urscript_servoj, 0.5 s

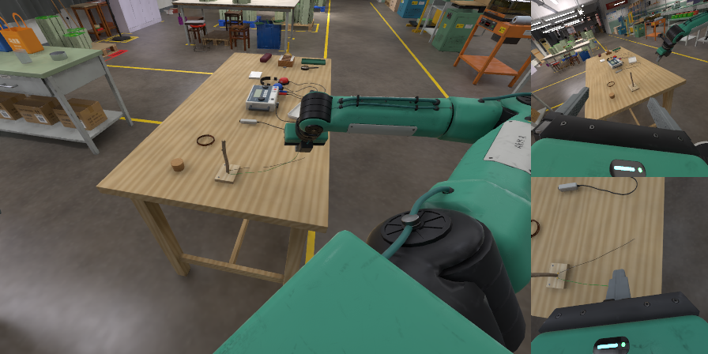R joints 47 93 -51 128 58 -78 -99, 477 -517 151, 42 -32 -85, -64 -77 -3, 0. L joints 47 36 -17 124 -94 67 -31, 535 105 372, 37 -90 -25, -87 -24 -42, 110. Torso joints 604. Camera 115 -56 579, 54 -48 -69, -66 -75 0
servoj([0.8203, 1.6168, -0.8845, 2.2354, 1.0050, -1.3599, -1.7257]) # right
rq_move(255) # right
servoj([0.8196, 0.6269, -0.2954, 2.1724, -1.6375, 1.1704, -0.5433]) # left
rq_move(0) # left
set_torso([0.604])

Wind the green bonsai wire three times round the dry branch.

servoj([0.8080, 1.6403, -0.8915, 2.2172, 0.9948, -1.2733, -1.8559]) # right
